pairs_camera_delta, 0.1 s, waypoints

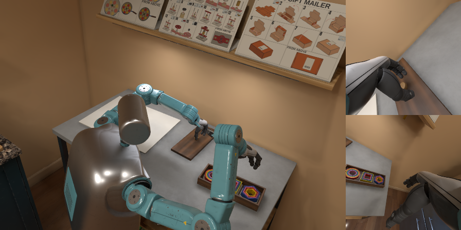R 239 192 1026, -6 83 56, 89 -21 40, 96, tips 15 -12 123, 21 106 124, 4 106 125. L 155 117 1663, -6 83 56, -65 39 -65, 46, tips 15 -16 124, 24 -77 125, 6 -78 125. Base. Camera 1110, 6 -83 -56

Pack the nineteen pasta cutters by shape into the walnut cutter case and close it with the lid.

R: position x=+0 y=+0 z=+0 rotation rx=+0.0 ry=+0.1 rz=-0.2 | L: position x=-4 y=-11 z=+17 rotation rx=+1.0 ry=-8.6 rz=-5.5 grip=-1 thumb thumb_x=+0 thumb_y=+1 thumb_z=+0 index index_x=+0 index_y=-1 index_z=+0 middle middle_x=+0 middle_y=+0 middle_z=+0 | base forward=+0 left=-1 turn_left=+0.0
